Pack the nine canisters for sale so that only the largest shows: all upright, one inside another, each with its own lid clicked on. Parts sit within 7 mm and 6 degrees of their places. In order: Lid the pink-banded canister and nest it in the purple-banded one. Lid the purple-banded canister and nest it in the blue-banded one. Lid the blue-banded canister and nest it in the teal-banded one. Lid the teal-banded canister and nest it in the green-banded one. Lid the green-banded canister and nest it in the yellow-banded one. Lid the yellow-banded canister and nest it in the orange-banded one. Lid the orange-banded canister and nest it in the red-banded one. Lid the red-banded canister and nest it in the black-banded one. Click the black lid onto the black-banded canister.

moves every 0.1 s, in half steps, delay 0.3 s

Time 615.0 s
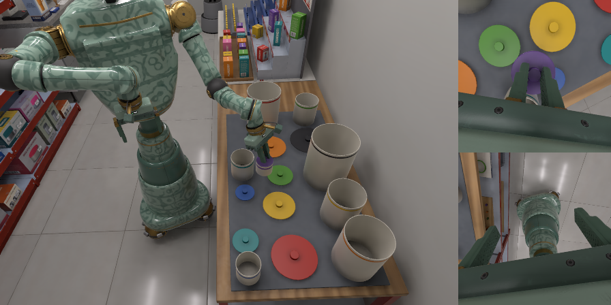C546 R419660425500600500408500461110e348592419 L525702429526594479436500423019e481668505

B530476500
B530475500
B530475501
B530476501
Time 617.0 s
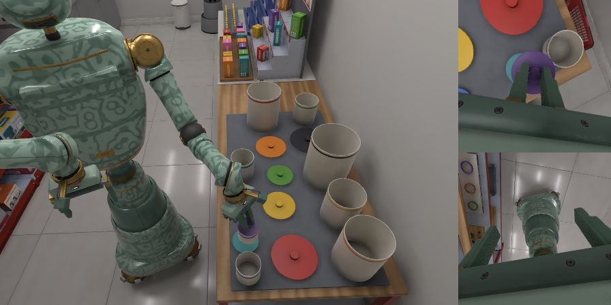C546 R400660355500600500408500461110e329592347 L506702360526594479436500423019e460668435

B513489500
B511491500
B510492500
B508494500
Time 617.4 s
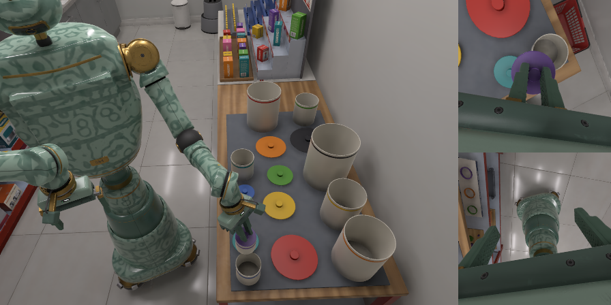C546 R397660346500600500408500461110e327592339 L504702352526594479437500423019e458668426

B506495500
B504497500
hold
hold
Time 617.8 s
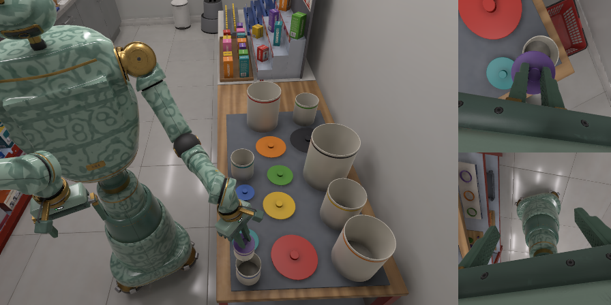C546 R396660342500600500408500461110e325592333 L502702347526594479437500423019e457668421

hold
L503478495
L508464485
L514476475
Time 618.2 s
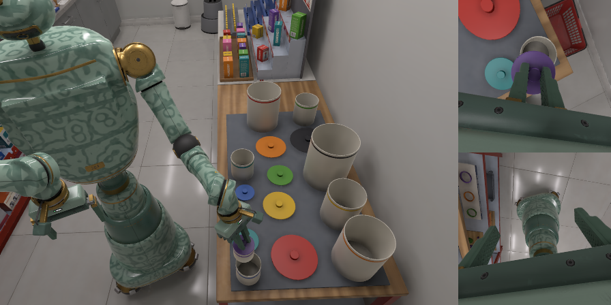C546 R396660341500600500408500461110e325592332 L502702346526594479437500423019e456668419

L517506469
L514530476
L507542489
L500530498498500500500
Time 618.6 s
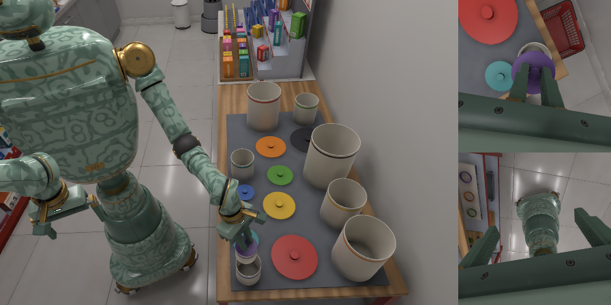C546 R396660341500600500408500461110e325592332 L504698342526594479436500423019e457665416

L500512502
hold
hold
L498506500
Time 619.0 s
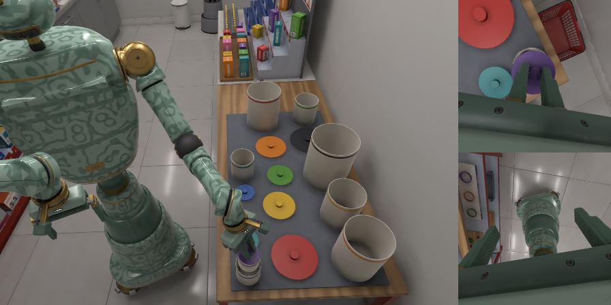C546 R396660341500600500408500461110e325592332 L506705340526594479437500423019e459663415

L498516500
L498532501
L500548502
L500570502
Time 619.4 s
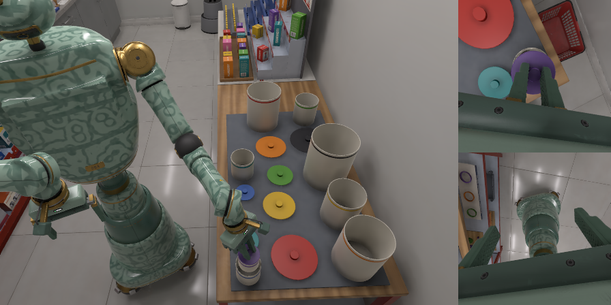C546 R396660341500600500408500461110e325592332 L506706340526594479437500423019e459663415

L500580500500500500500
L500570500
L500548502
L498524501
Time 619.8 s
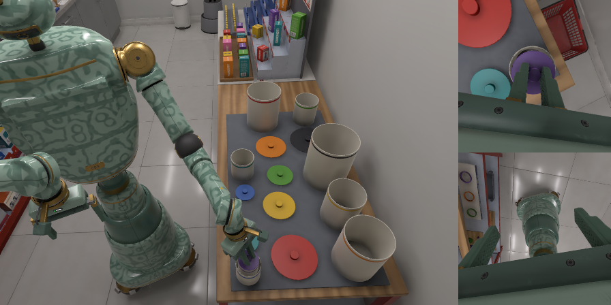C546 R396660341500600499408500461110e325592332 L505718340526594479437500423019e459664416

hold
hold
hold
hold
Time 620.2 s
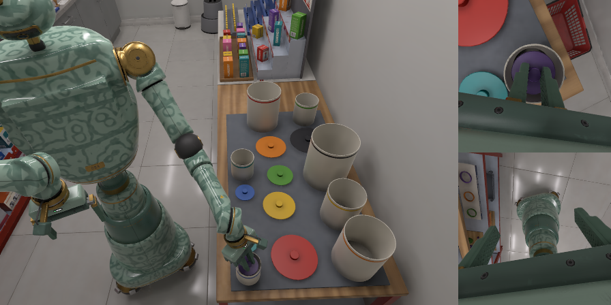C546 R396660341500600500408500461110e325592332 L505727340526594479436500423019e459663415

L500500500
L500502500
hold
L500500502500500500510
L500500502500500500506
hold
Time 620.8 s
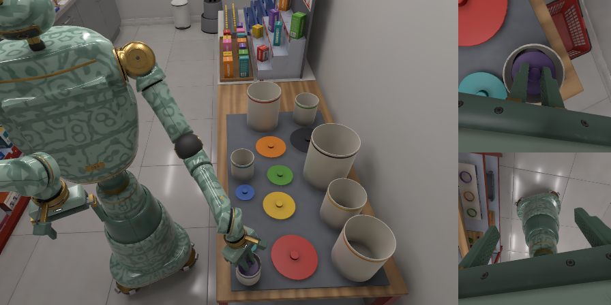C546 R396660341500600500408500461110e325592332 L505728340526594479436500423019e459663415

hold
L500494500
L499466504500498500500
L499436512500494500512
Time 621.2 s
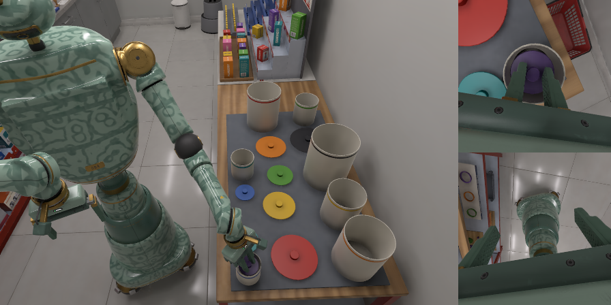C546 R396660341500600500408500461110e325592332 L505728340526594479436500423025e459663415

L500426535500486500500
L500436560500476500500
L502464581500468500500e483536547
L501492593502462500500e478538552
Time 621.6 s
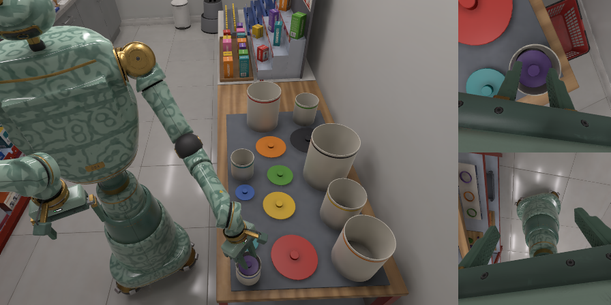C546 R396660341500600500408500461110e325592332 L505719341526594480439500421037e459664417

L500508597502460500500
L500514598502458500500
L500514598502458500500
L500516598502458500500
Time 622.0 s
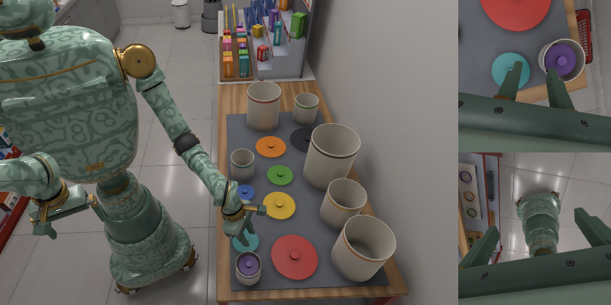C546 R396660341500600500408500461110e325592332 L506713358530594486459500409037e455672426

L500518598502458500500
L499520600502458500500e467520546
L500520598502460500500
L500522598500460500500
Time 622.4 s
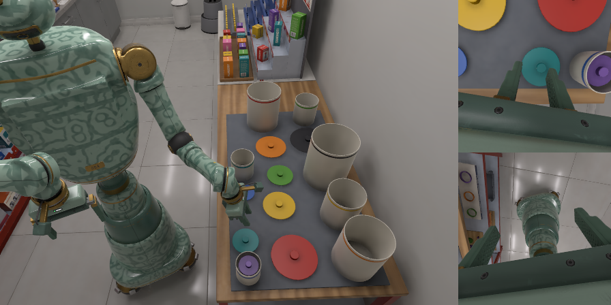C546 R396660341500600500408500461110e325592332 L506716379533594496488500401037e448678435

L500528598500460500500
L500536598502458500500
L498544596502458500500e478508542
L499550592502462499500
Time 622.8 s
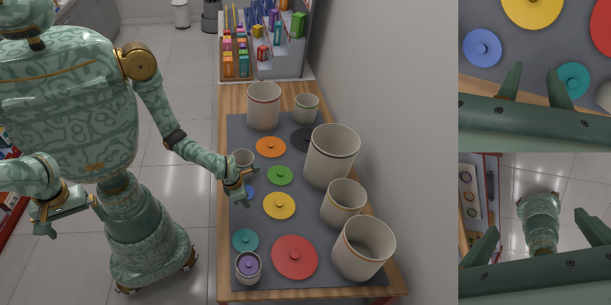C546 R396660341500600500408500461110e325592332 L506720399532595506517500401037e441682445

L500552580500468498500
L499548559500476500500
L499530533500486500500
hold
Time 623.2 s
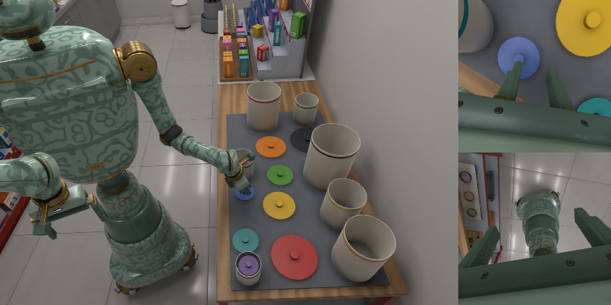C546 R396660341500600500408500461110e325592332 L506730419530594516544501410037e435684454

hold
hold
hold
hold
L500514500
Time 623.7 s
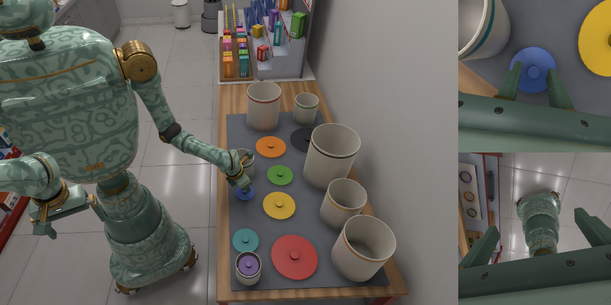C546 R396660341500600500408500461110e325592332 L506735425528594518552501414037e434684458

L500528500
L500530500
L500524500
L498514500500500500500
L498506500
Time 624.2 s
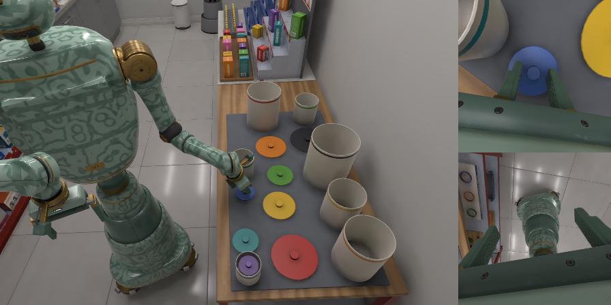C546 R396660341500600500408500461110e325592332 L506739425528594518552501414037e434684458

L500502500
hold
hold
L500498500500500500464
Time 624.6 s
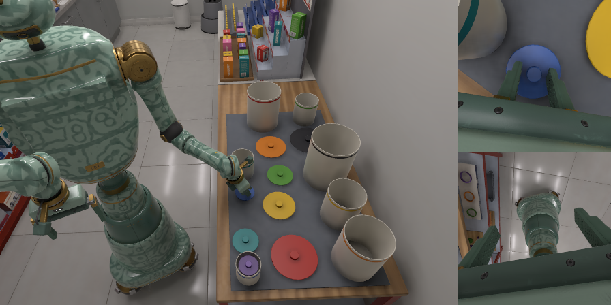C546 R396660341500600500408500461110e325592332 L506741425528594519552501414037e435684458

hold
hold
hold
hold
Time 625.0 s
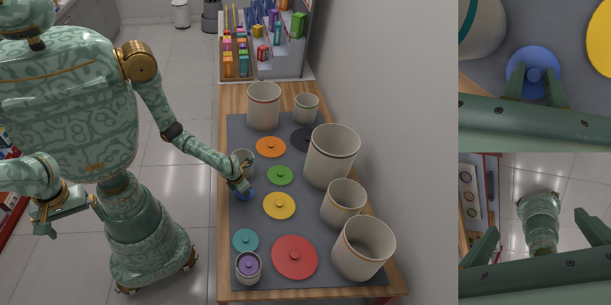C546 R396660341500600500408500461110e325592332 L506741425528594519552502414021e435684458

hold
L499468496500502500500
L499438485500506500500e497502485
L499422459500514500500e503500470
L499424434500522500500e510498455
L500438414502530500500
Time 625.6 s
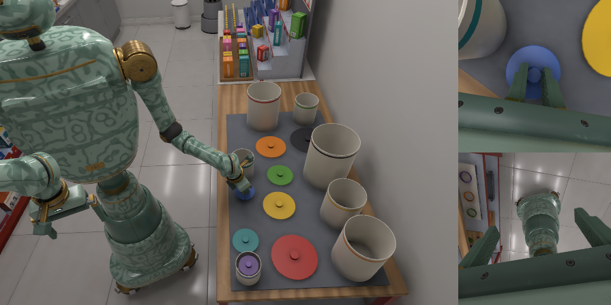C546 R396660341500600500408500461110e325592332 L506737424528594518551501414020e434684458

L500452402502536500500
L500462395500538500500
L500466393498540500500
L501468391498538500500e536482453
